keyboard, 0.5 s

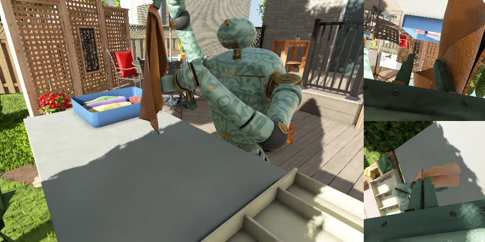R -83 -78 768, -26 84 -47, -47 32 82, 4. L -51 195 763, -42 41 81, -89 -1 -46, 37. Base. Camera 1232, 0 39 92, 100 -1 0

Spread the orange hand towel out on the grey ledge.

R> x1 L> a10 r1 s5 z3
